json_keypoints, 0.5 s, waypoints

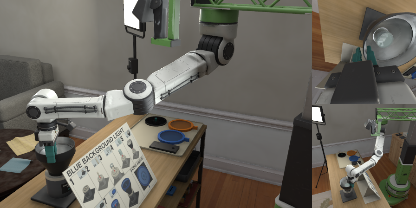R 653 547 1017, 0 0 -100, 76 -65 0, 20. Base. Camera -285 984 1608, 64 -68 -36, -72 -69 1
{"arm": {"points": [653.5, 547.2, 1137.4, 638.2, 559.9, 1017.4, 668.4, 534.2, 1017.4]}, "base": [0.0, 0.0, 0.000]}

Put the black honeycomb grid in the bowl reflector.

{"arm": {"points": [679.5, 476.0, 1195.8, 673.6, 509.4, 1077.1, 715.0, 469.4, 1077.7]}, "base": [0.5, 0.8, 0.000]}
